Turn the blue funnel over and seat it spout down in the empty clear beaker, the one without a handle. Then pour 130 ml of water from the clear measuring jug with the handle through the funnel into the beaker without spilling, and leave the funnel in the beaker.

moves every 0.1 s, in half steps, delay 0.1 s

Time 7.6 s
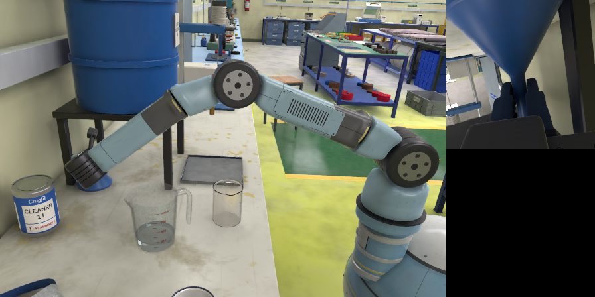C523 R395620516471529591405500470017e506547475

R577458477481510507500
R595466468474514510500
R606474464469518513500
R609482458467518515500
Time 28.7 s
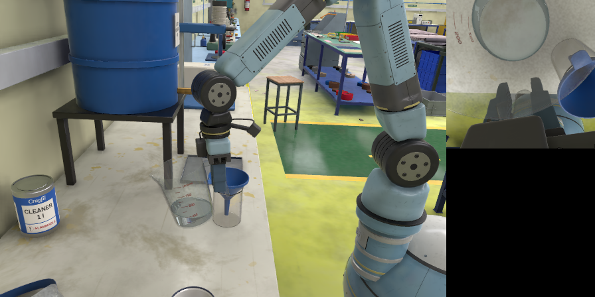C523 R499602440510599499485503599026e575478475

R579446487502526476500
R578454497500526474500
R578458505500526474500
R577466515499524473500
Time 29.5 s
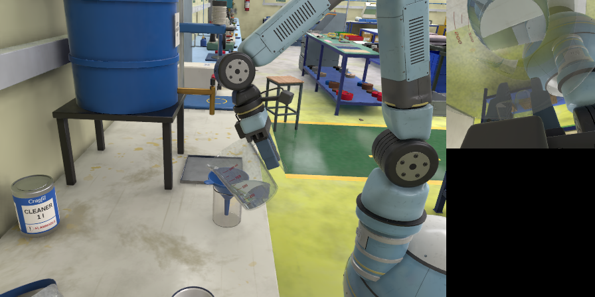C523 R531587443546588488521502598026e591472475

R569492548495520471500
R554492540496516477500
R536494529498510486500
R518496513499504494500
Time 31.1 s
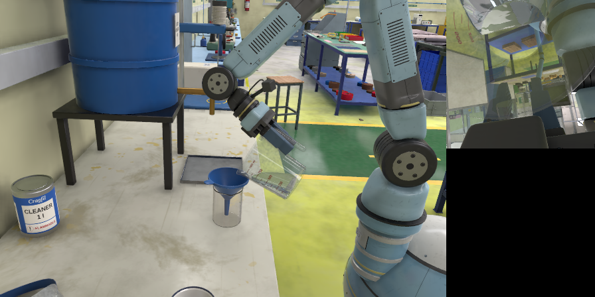C523 R541582455576559472535500594026e581476481

R493488503497500491500
R496490501499500494500
R496492501497500493500
R496490501497500495500
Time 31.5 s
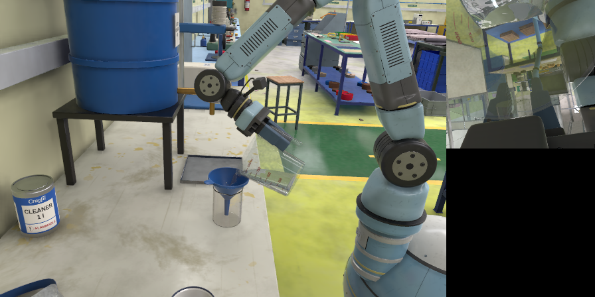C523 R539580455581551471535500594026e576477483

R493490503497500495500
R495490503499500494500
R495490503499500494500
R496490501497500493500
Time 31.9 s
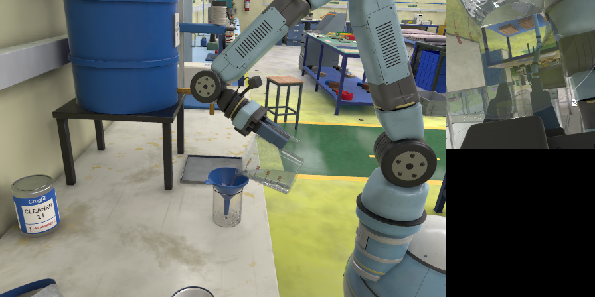C523 R537579456583547470534500594026e573478483

R496490501
R494492501499500494500
R495490503499500494500
R493492503497500493500
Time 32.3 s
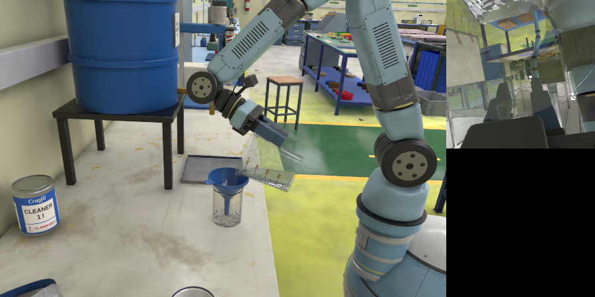C523 R536577456585543469534499594026e571479484

R495490503497502495500
R493492503497500493500
R495490503497500493500
R494492501499500494500
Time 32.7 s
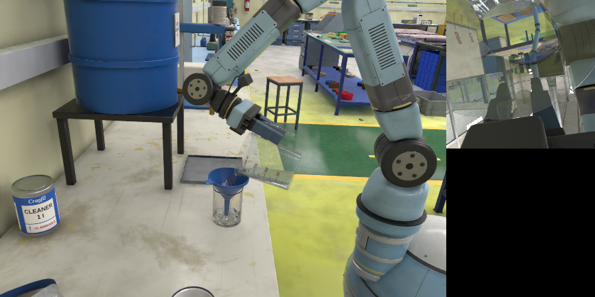C523 R535576457587538468535500594026e569481485

R496492501499500494500
R495492503497500493500
R495492503497500495500
hold
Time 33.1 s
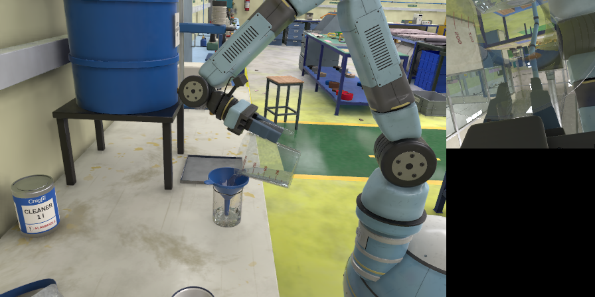C523 R533575457588534467535500594026e566482485

hold
hold
R500496500
hold
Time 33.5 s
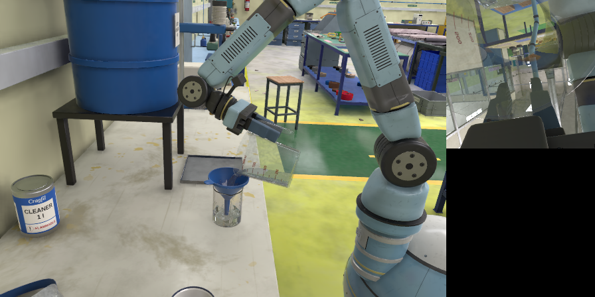C523 R533575457588534467535500594026e565482486

hold
hold
R504498499
R515506496504500511500
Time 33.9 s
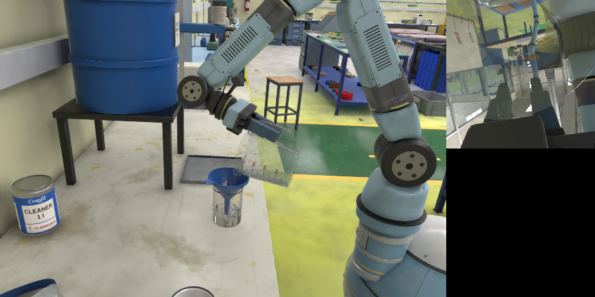C523 R533575457588534467535500594026e565482486

R524516492508500522500
R530522491509500528500
R528524491509500528500
R528524491509500528500
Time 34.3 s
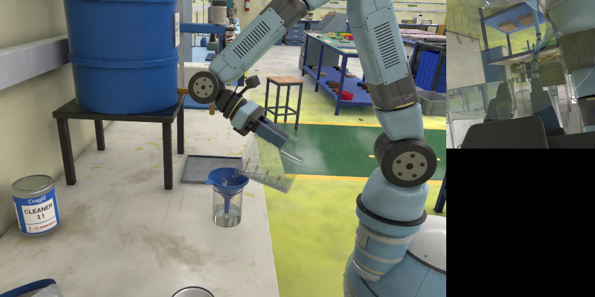C523 R538579456582548469535500594026e572479484

R526524490509500528500
R522518492511500528500
R521512494512500526500
R519508493510500526500
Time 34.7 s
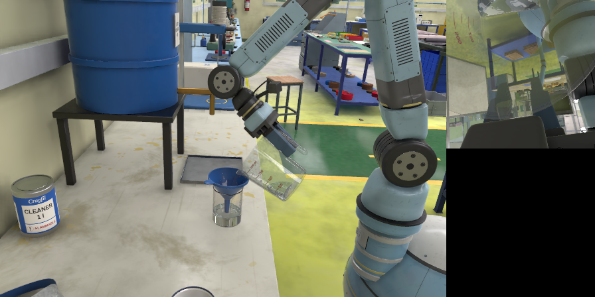C523 R542584454571566474535500594026e584474480

R517508495508500526500
R511504496505500517500
R504498499503500507500
hold
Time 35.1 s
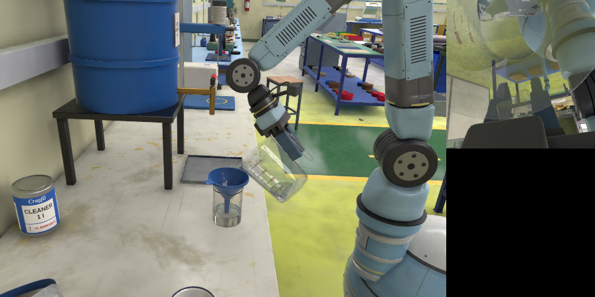C523 R545586453561576477535500594026e596471478

hold
hold
hold
hold
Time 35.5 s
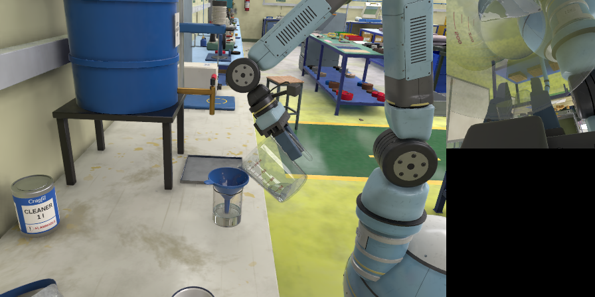C523 R545586453561576478535500594026e596471478

hold
hold
hold
hold
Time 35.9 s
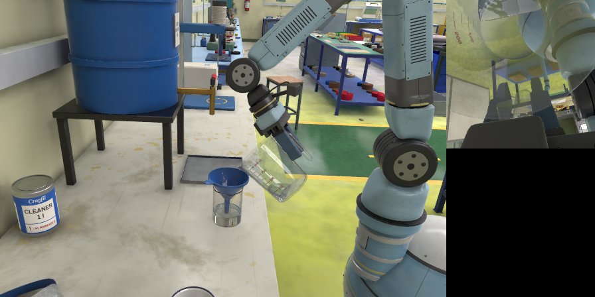C523 R545586453561576477535500594026e596471478

hold
hold
hold
R489498492501498506500
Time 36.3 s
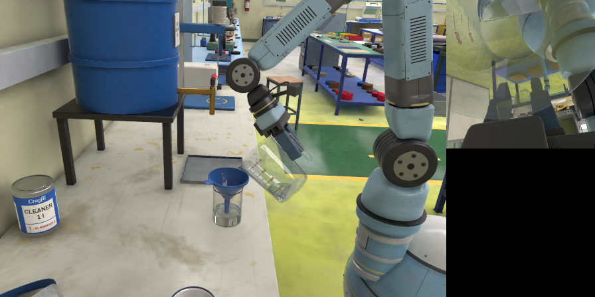C523 R545586453561576477535500594026e596471478

R477500482502494513500
R457500468505486519500
R440502457506482525500
R431504454505480529500
